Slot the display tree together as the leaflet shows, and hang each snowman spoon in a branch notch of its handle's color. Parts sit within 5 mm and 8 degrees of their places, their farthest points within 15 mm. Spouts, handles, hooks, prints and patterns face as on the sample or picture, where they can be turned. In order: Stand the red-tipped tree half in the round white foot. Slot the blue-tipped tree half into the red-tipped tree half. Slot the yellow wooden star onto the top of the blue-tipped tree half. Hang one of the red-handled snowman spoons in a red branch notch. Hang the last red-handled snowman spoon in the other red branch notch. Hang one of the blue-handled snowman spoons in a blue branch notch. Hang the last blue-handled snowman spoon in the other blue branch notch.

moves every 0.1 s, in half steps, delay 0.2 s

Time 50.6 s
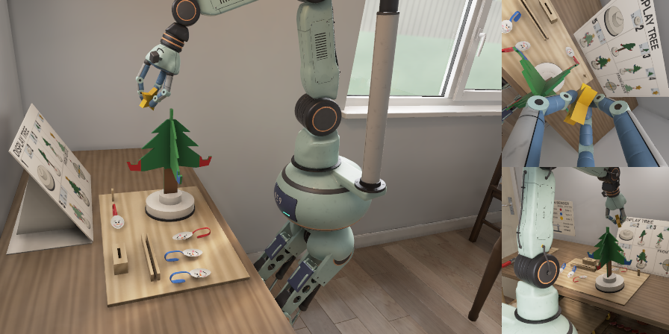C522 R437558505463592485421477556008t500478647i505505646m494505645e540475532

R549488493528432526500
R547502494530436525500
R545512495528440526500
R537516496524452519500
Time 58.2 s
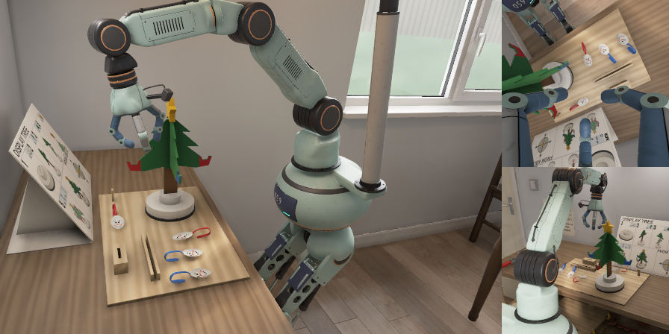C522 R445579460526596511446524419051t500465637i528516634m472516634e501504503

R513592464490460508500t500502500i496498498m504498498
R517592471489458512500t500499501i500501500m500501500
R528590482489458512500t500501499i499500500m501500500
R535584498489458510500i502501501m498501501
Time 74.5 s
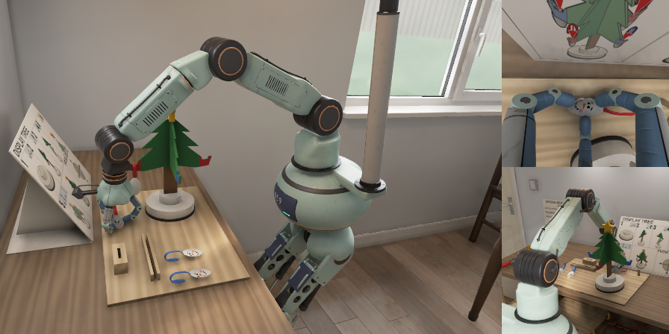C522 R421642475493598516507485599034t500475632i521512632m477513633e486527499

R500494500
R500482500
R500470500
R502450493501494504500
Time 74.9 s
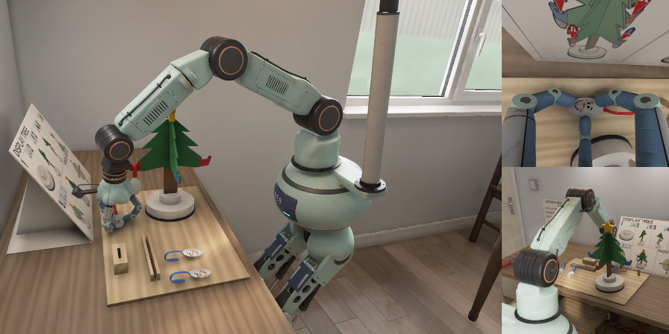C522 R421641475493599516507485599034t500475632i521511632m477513633e486526499

R504432486503488509500
R507416476506482517500
R510406469508476523500
R513398466509468526500
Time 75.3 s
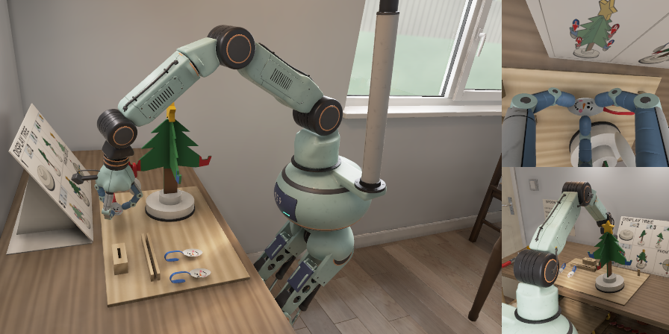C522 R421628473486598516502484599034t500475632i521511632m477513633e490519500

R515394469511462530500
R514392478511458532500
R512392487512456534500
R514390497512452534500
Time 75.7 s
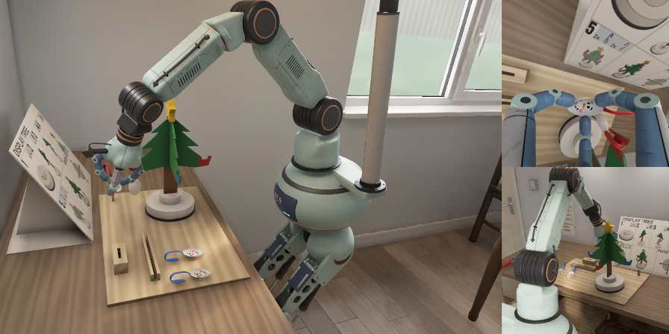C522 R423605466462591516481475595034t500475632i521511632m477513633e503503501

R513388508514448533500
R512390517512446534500
R513392525509444533500
R518398534509444531500i494499497m507495496
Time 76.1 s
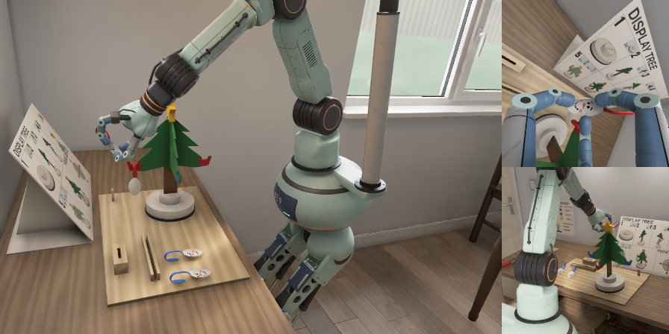C522 R425580466436576504456459580034t500475632i521511632m477513633e519488510

R523404541507444527500
R530412549506446523500
R537418557505450520500
R541428562505452515500
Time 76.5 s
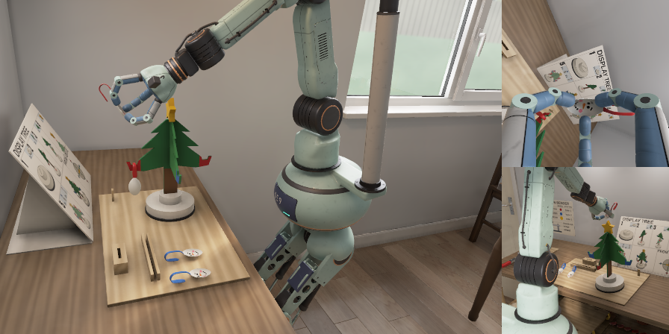C522 R429558473424561477438443554034t500475632i521512632m477512633e537476527

R543440563505456513500
R546456564505460509500
R547464566505460507500
R545478569506460506500
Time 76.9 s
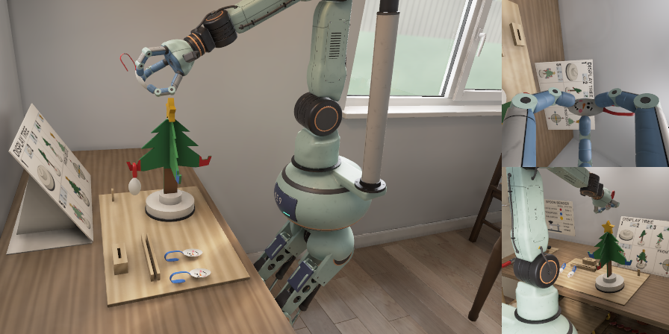C522 R438542486430553452431434528034t500475632i521512632m477512633e557473537

R545492569508460504500
R544510569506458504500
R542528570503458503500
R540546571501456504500
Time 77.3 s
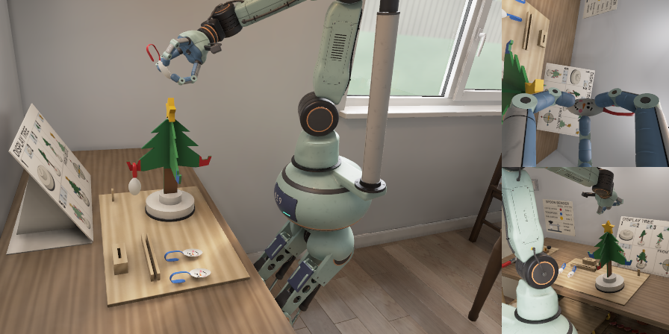C522 R450539501445553436429430502034t500475632i521512632m477512633e565473533

R540560571499454503500
R537572563495456504500
R532582554491458503500
R530592542486458503500
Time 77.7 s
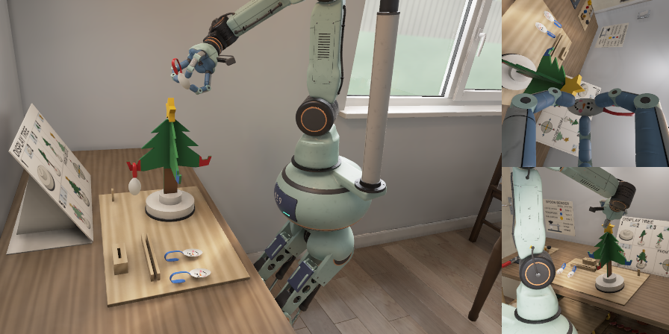C522 R461549516468552421434428479034t500475632i521512632m477512633e552473532

R526598531484458503500
R522602520484458502500
R519602510485460501500
R515604501485462501500
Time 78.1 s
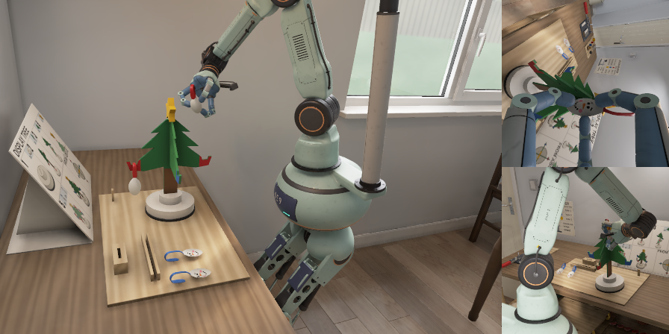C522 R469572524497540408446422468034t500475632i521512632m477512633e520482548

R511606494487462500500
R507604489487464500500
R507598485489468500500
R507580485493476498500
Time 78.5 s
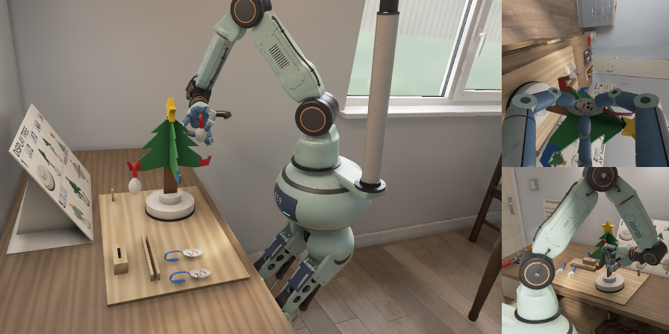C522 R473591523521531407456418463034t500475632i521512632m477512633e501495556

R506558487496482499500
R504532492498490501500
R501512496t500503499i495499498m508496495
R500504500500500500500
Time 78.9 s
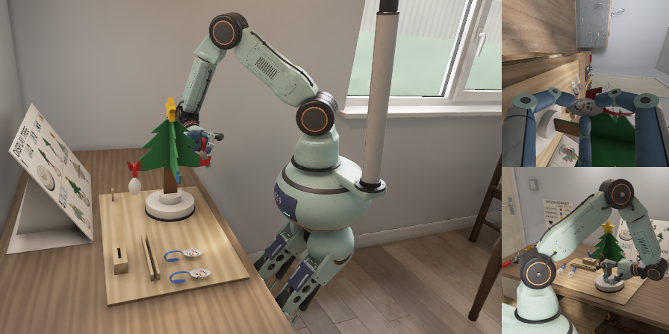C522 R475607520537525410462416461034t500475632i521512632m477512633e486512558

R500500500
hold
hold
hold
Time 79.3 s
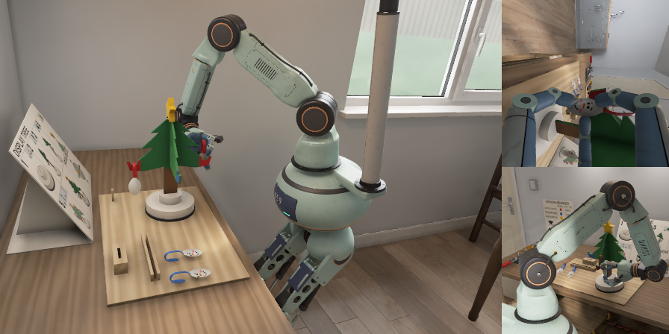C522 R475608520537525411462416461034t500475633i521512632m477512632e485514558

R502502495501502502500
R504506488499502504500
R508510480498502507500
R509518478498504507500
R507526483497502503500
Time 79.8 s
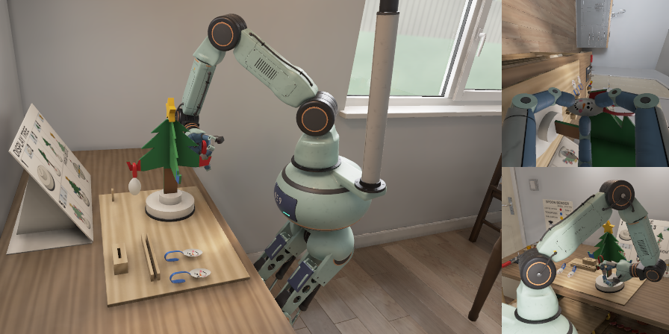C522 R475608519536525410463416461034t500475633i521512632m477512632e485513557

R503534490496500499500
R501532496493500498500
R501528496490502497500
R502522495488502496500
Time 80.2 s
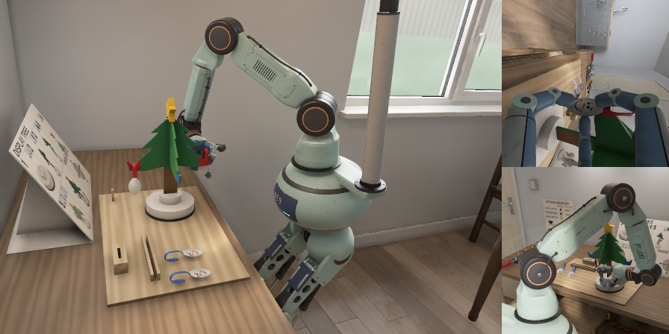C522 R476614515534524409465414464034t500475633i521512632m477512632e482517556

R504518494485500495500
R502514495485500495500
R502514493485500495500
R504514492487500494500
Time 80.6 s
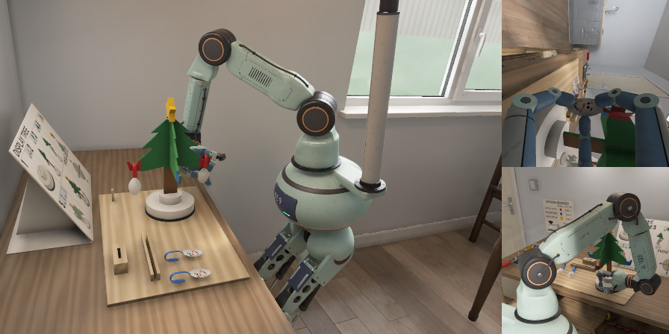C522 R477618514534514407462412472034t500475633i521512632m477512632e478526558

R502512495490500495500
R501506497493500498500
R499502498496500499500
hold
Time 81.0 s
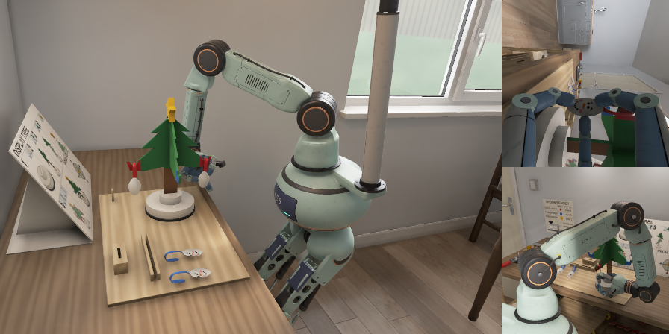C522 R477621513535504406458411481034t500475633i521512632m477512632e474534558

R500500500
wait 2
R501500502i497500499m506497497
R499500503t500501500i499500500m502499499
Rt500499500i501501500m499500500
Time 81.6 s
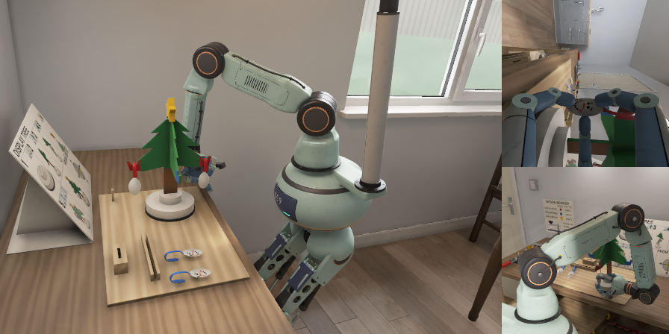C522 R477621512535502406458411482034t500475633i521512632m477512632e474536558

Rt500496500i503502500m497502500
Rt500494500i505503500m495503500
Rt500493501i507504501m495503501
hold
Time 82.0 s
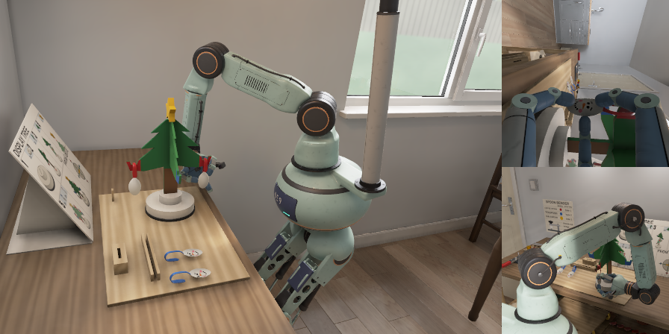C522 R477621513535502406458411482036t500474633i522512632m476513632e474536559

Rt500498500
R499500504i501501500m500501500
R498498511501500497500m500501500
R498492520505506496500
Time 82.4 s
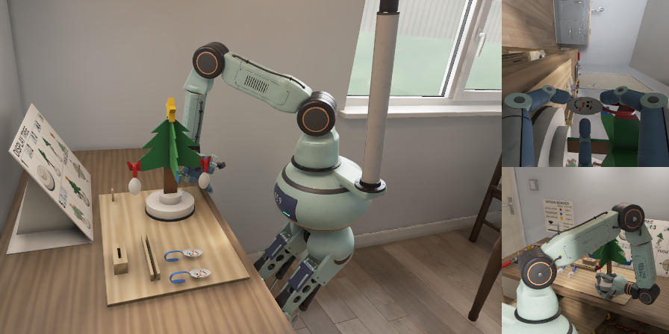C522 R477621513535502406458411482048t500467634i528516633m472515633e474536559

R502480529508512493500
R509464537516520486500
R516450539524528479500
R522436533531532474500
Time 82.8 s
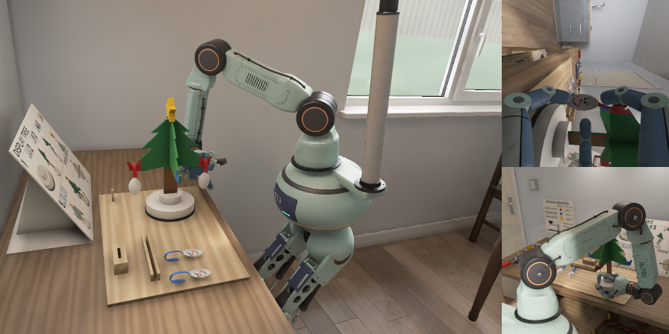C522 R477619517531504405454413481049t500468633i528516633m472516633e476532562

R526430520533532467500
R525428504535530462500
R521432493537528460500
R518436479534528458500
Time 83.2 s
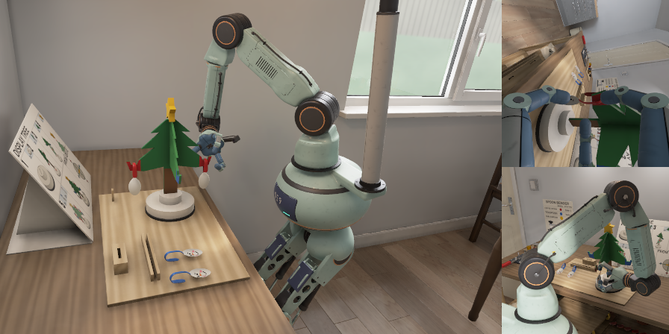C522 R481605524508524403430432477049t500468633i528516633m472516633e496503563

R513442466534526458500
R510448456533526456500
R509454448533530456500
R507462440530534460500
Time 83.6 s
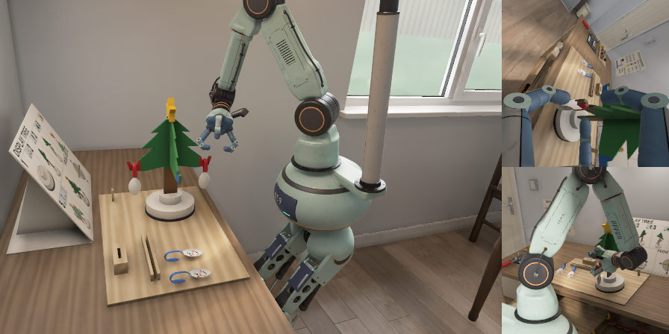C522 R484593520501546411411460479049t500468633i528516633m472516633e513486551

R503472435527538463500
R497482431522542467500
R492492424519546470500
R485502416512548474500
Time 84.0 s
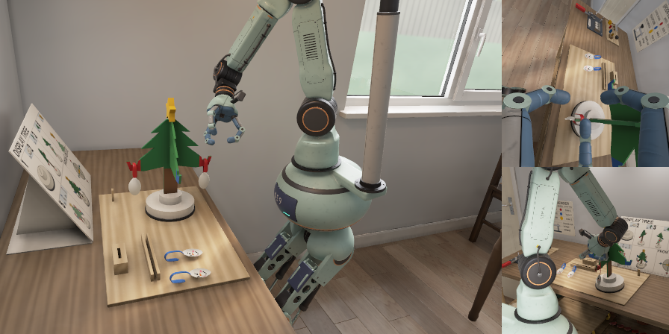C522 R486586507497566425400493497049t500468633i528516633m472516633e538475536

R477512411507552478500
R471522413502552480500
R468528416498550484500
R461536420499550485500
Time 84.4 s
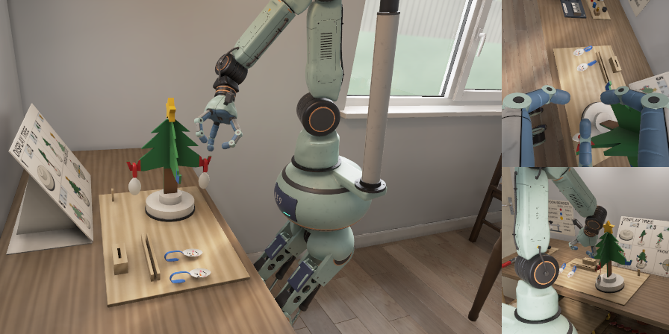C522 R482586490486576436406511533049t500468633i528516633m472516633e549473534

R458542424502552487500
R456546429504554486500
R454548436504554486500
R455550444505554485500
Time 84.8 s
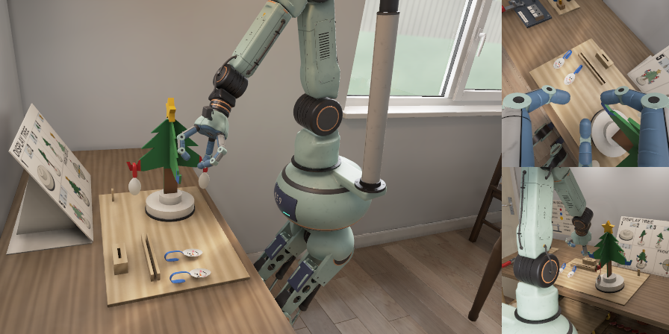C522 R474593472472579445427520565049t500468633i528516633m472516633e540475530

R454550448509554484500
R449554446510558480500
R444560443510564473500
R440562445508564468500
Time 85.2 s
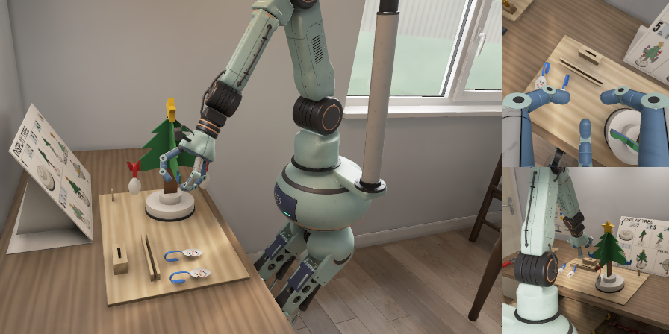C522 R464604460463585463462523590049t500468633i528516633m472516633e527481518

R443564446503562467500
R449562450501556466500
R455554457498546469500
R467540467496532476500
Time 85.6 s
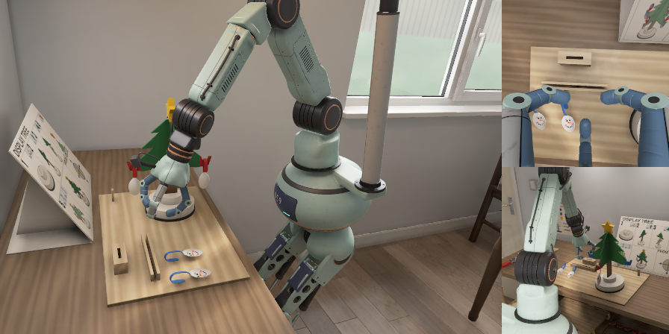C522 R452618448471594485513520597049t500468633i528516633m472516633e513495501

R480526479497520484500
R492512490497510492500
hold
hold
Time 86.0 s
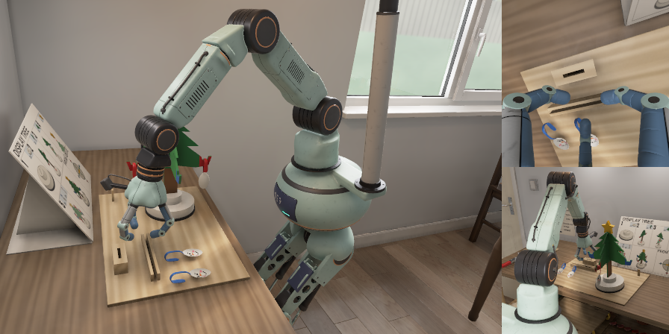C522 R446627441486599489541515590049t500468633i528516633m472516633e503509493

hold
hold
B497501500
B486503500
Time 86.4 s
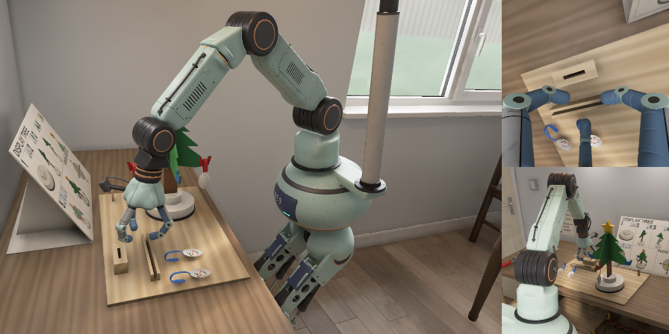C522 R446628441487599489542516589049t500468633i528516633m472516633e502509493

B472507500
B458511500
B450513500
B449513500
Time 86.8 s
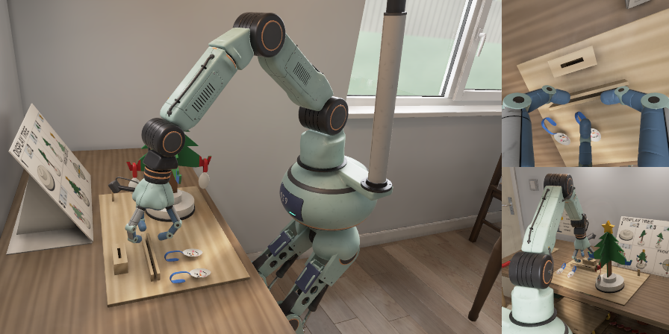C522 R453628442487599489542515589049t500468633i528516633m472516633e508509494

R498500501 B453512500
B463509500
B477505500
hold
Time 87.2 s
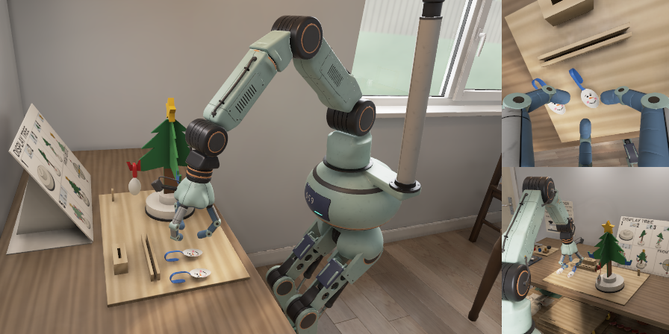C522 R476628446487599489542516589049t500468633i528516633m472516633e530509498

hold
hold
hold
hold
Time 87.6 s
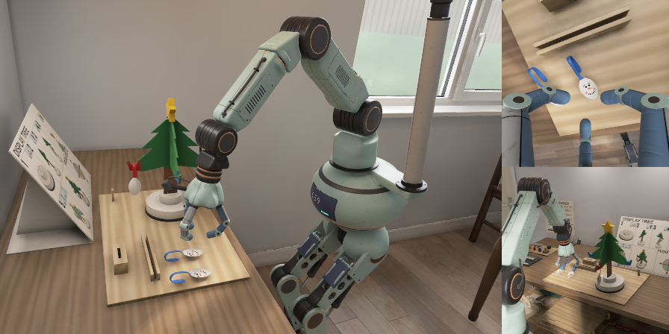C522 R479628447487599489542516589049t500468633i528516633m472516633e536509499

hold
hold
R500508500
R502516499
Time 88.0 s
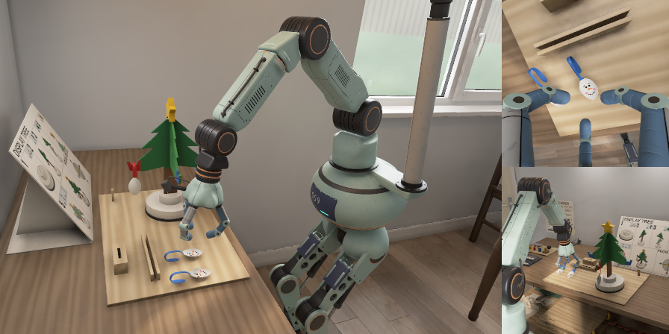C522 R479628447487599489542516589049t500468633i528516633m472516633e536509499

R502520499503498501500
R502522499
R502518499
R500510500502500499500
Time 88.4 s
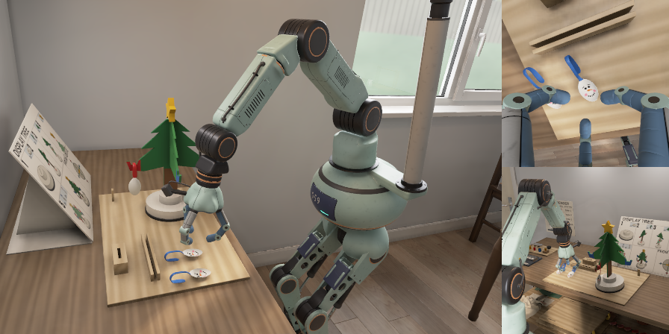C522 R479631447487599490542515590049t500468633i528516633m472516633e535511498

hold
hold
hold
R500504500
R499510498
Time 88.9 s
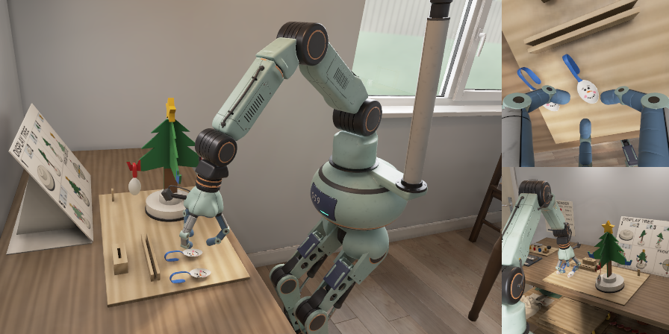C522 R479633447487599491542514590049t500468633i528516633m472516633e535512497

R497518499502500499500
R496526499504500501500
R495528498
R495526498502500499500
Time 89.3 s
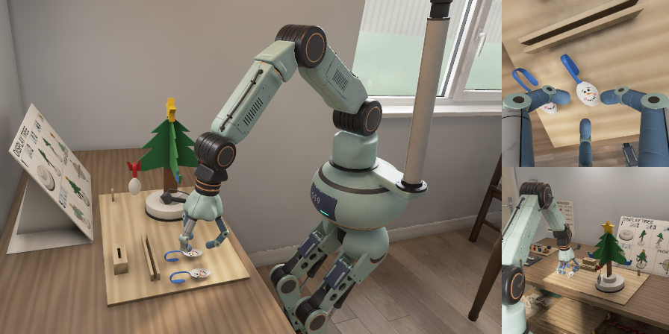C522 R479636447487599492541513590049t500468633i528516633m472516633e534514496

R497520499
R498516501
R497508499
hold
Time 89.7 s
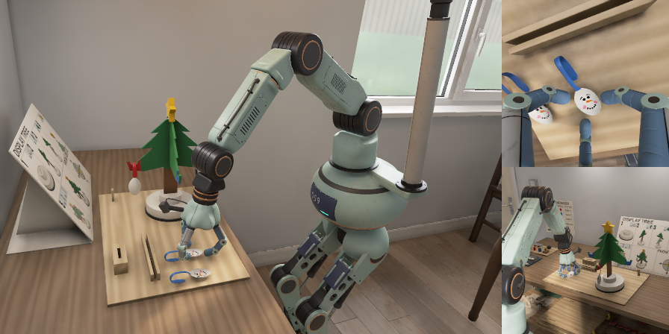C522 R478641446487599493542511590049t500468633i528516633m472516633e532518494

hold
Rt500505499i496497499m504498499
hold
Rt500504500
Ri496498500m504497500
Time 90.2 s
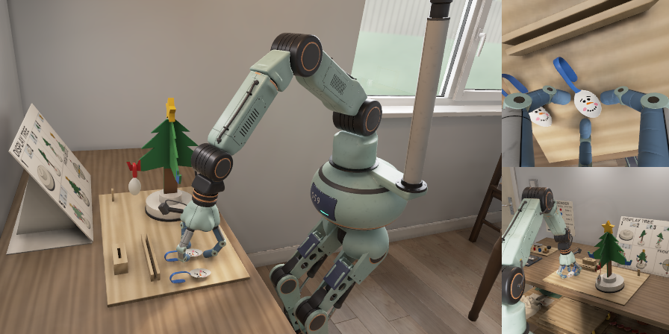C522 R478642446487599493542512590045t500470633i526515633m473516633e532519494

Rt500507500i496498500m504497500
Rt500506500i496498500m504497500
Ri500501500m501500500
Rt500499499i497498499m503499499
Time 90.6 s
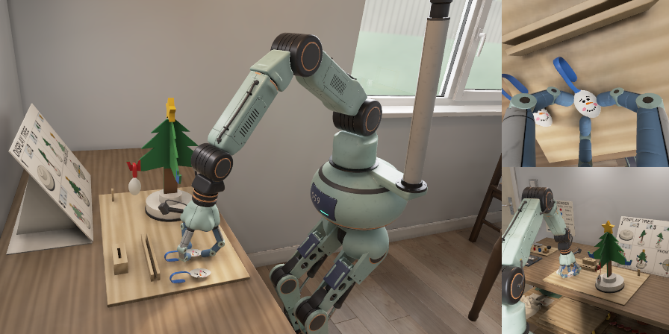C522 R478642446487599493542512590036t500475633i523513633m477513633e532519494

Rt500501498i495497497m505498497
hold
Rm504499498
hold
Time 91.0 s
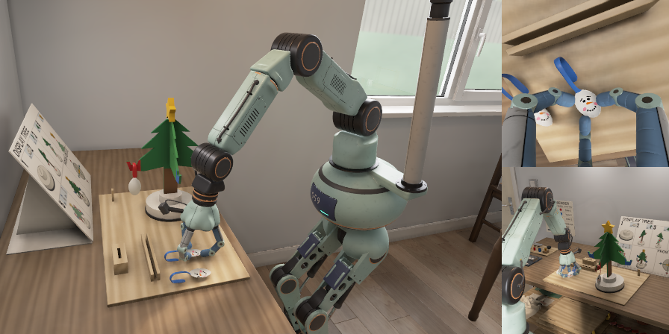C522 R478642446487599493542512590034t500475632i522512632m478512632e532519494

hold
R500498500
R500494500
R500484500
R502472499i494498497m505499498
R505462502495498504500t500502499i493497497m506499498
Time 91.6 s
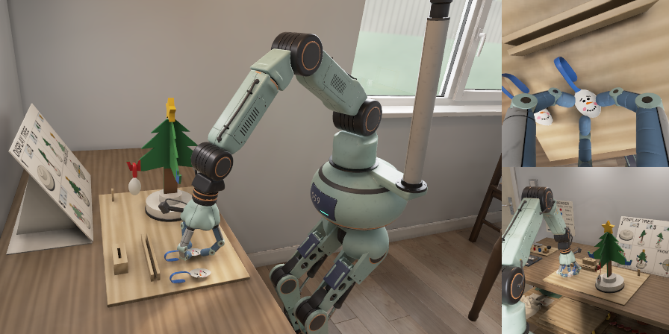C522 R478641446487599493542512590034t500475632i522512632m478512632e532519494

R509456507490498508500i492497496m507499497
R516454516484498514500
R523456522475498519500i493497496
R528460531471498525500
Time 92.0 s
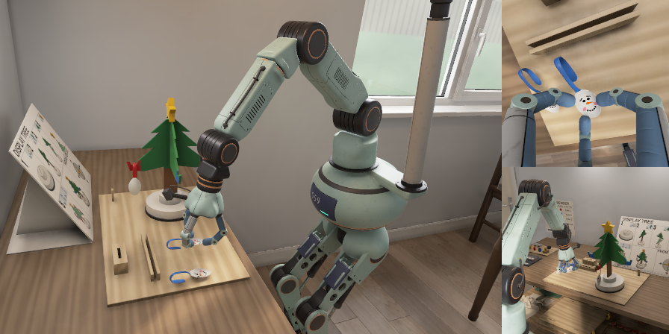C522 R479632447483598488540518590034t500476632i522512632m478512632e535512497

R530462538468500530500
R522462545465502534500
R510464554464504536500i492498496
R501464557465506540500
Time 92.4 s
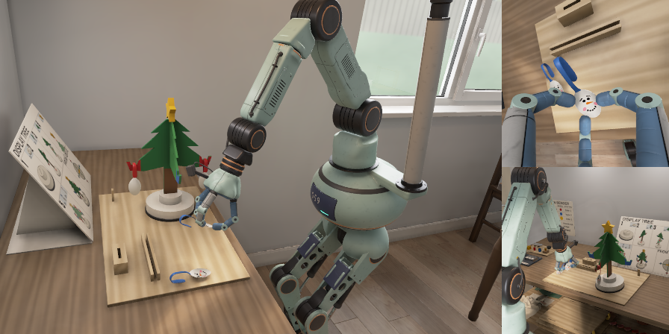C522 R485623454464587466532546583034t500476632i523512632m479512632e543498507

R495464557466508542500
R485466554467508544500
R476468551469510545500
R461474552480518545500
